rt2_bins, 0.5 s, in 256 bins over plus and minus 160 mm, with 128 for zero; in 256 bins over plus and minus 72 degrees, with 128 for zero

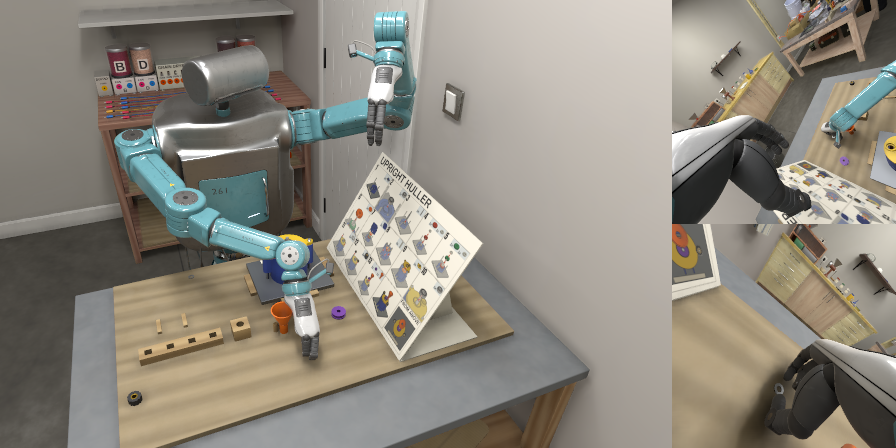R 684 39 15, 0 0 -100, 98 -17 0, 14, tips 17 27 107, 17 67 108, 6 44 74. L 520 262 449, 0 1 -100, -86 50 0, 68, tips 15 -5 124, 23 -88 126, 7 -88 125. Base. Camera 1429 -210 881, -77 32 -55, 38 93 1

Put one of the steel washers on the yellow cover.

0 128 128 125 128 128 128 237 128 132 128 128 124 128 128 128 128 128 128 128 128 128 128 74 128 128 128 128 128 128 128 128 128 128 128 128
